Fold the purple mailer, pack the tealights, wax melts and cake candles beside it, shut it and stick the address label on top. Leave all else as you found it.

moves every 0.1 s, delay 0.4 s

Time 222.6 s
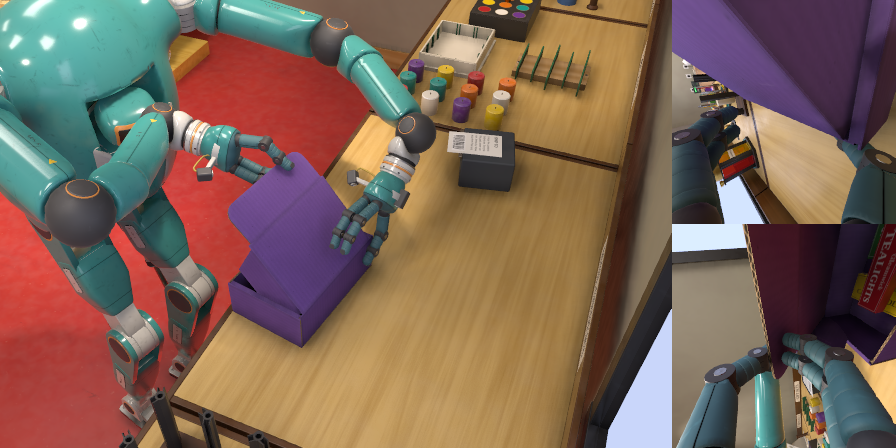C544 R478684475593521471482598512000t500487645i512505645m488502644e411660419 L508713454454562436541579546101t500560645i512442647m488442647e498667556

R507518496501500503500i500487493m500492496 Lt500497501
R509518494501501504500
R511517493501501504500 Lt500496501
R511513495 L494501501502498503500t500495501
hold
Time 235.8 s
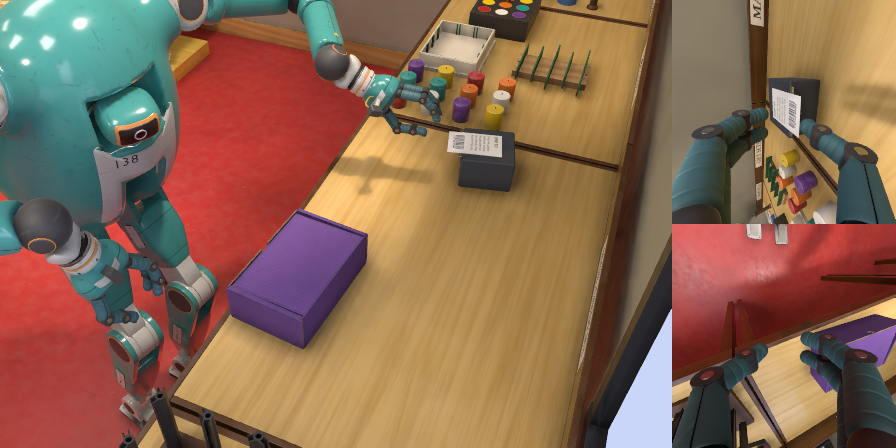C544 R423705419532592524549463579036t500473646i512526647m488526647e331644397 L548707541585549482452587509035t500527645i512475646m488474646e479675623

hold
L506506502t500495500i500504500m500505500
L512511504501500500500t500494498i500504499m500504499
L513511504t500497500i500503500m500503500
L513507502t500495499i500504499m500504499
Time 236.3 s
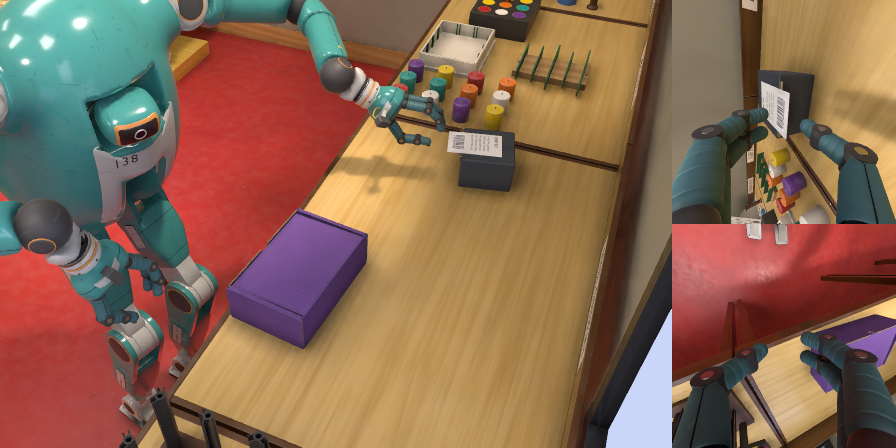C544 R423705419532592524549463579036t500473646i512526647m488526647e331644397 L550712541585550484451587508035t500527645i512475646m488474646e479677622

L513505500t500490497i500508498m500508498
L513503499t500499500i500501500m500501500
L513501498t500503501i500498501
L512500498
L508501499501500500500m500498501
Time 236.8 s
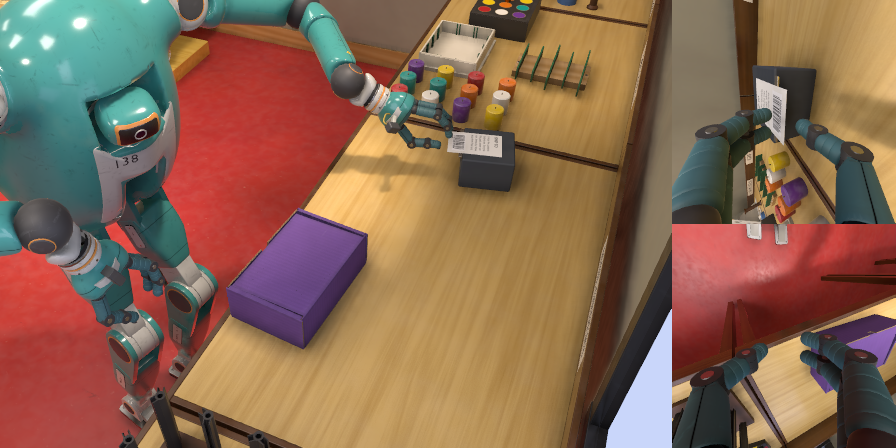C544 R423705419532592524549463579036t500473646i512526647m488526647e331644397 L557717542585550484451587509021t500519644i512481646m488481646e479680621

L503500499
hold
L499500500
Lt500497500i500504500m500504500
Lt500496500i500505500m500505500
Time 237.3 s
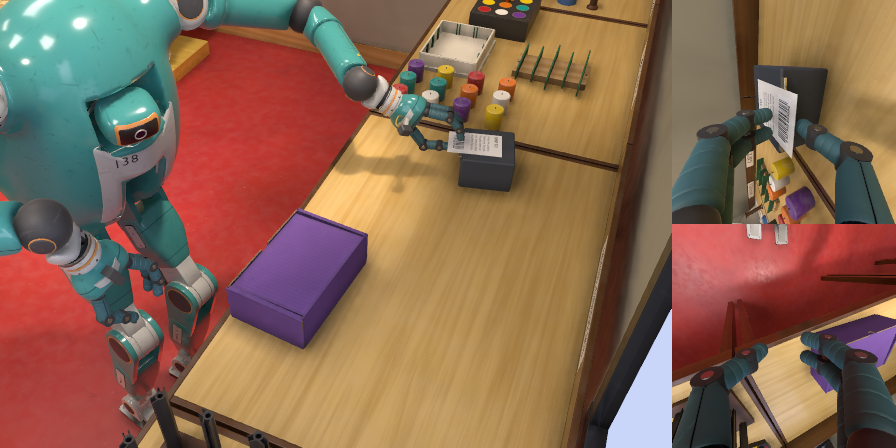C544 R423705419532592524549463579036t500473646i512526647m488526647e331644397 L562717541585550484451587509025t500521645i512479646m488479646e481681618

Lm500505500
Lt500496500i500505500m500505500
Lt500496500i500505500m500505500
Lt500496500i500505500m500505500
Lt500496500i500505500m500505500
Lt500496500i500505500m500505500
